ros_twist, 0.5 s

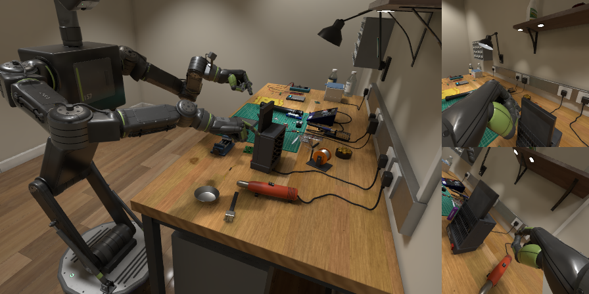R 652 51 178, 42 26 -87, 75 44 50, 0, tips 33 78 95, 29 110 121, 6 40 64, -10 37 59, -22 37 54. L 593 279 289, 74 -10 -67, -43 -83 -35, 0, tips 22 -46 81, 17 -49 125, 6 -44 75, -10 -40 67, -23 -38 62. Camera 878 -694 575, -33 82 -47, 92 40 4

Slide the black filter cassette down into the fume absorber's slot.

right_twist: {linear: {x: 0.001, y: 0.000, z: -0.001}, angular: {x: 0.00, y: 0.00, z: 0.00}}
right_gripper: {position: 0.000}
right_thumb: {thumb_x: 0.000, thumb_y: 0.000, thumb_z: 0.000}
right_index: {index_x: 0.000, index_y: 0.000, index_z: 0.000}
right_middle: {middle_x: 0.000, middle_y: 0.000, middle_z: 0.000}
right_ring: {ring_x: 0.000, ring_y: 0.000, ring_z: 0.000}
right_little: {little_x: 0.000, little_y: 0.000, little_z: 0.000}
left_twist: {linear: {x: 0.124, y: -0.020, z: -0.015}, angular: {x: 0.00, y: 0.00, z: 0.00}}
left_gripper: {position: 0.000}
left_thumb: {thumb_x: -0.003, thumb_y: 0.002, thumb_z: -0.002}
left_index: {index_x: 0.001, index_y: 0.002, index_z: 0.000}
left_middle: {middle_x: 0.000, middle_y: 0.000, middle_z: 0.000}
left_ring: {ring_x: 0.000, ring_y: 0.000, ring_z: 0.000}
left_little: {little_x: 0.000, little_y: 0.000, little_z: 0.000}
